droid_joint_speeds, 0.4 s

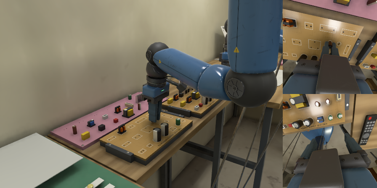R joints 13 -32 137 0 -105 -13, 230 -250 93, 0 0 -100, 0 -100 0, 94. L joints -20 -12 112 -2 -96 20, 362 119 31, 9 0 -100, 0 -100 0, 11. Torso joints 744. Camera -67 723 382, 59 -74 -34, -79 -61 -4

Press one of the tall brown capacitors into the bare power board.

[-0.01, 0.02, -0.01, 0.00, -0.01, 0.01, 0.00, 0.01, 0.01, -0.10, 0.00, 0.08, -0.01, 0.94, 0.000]
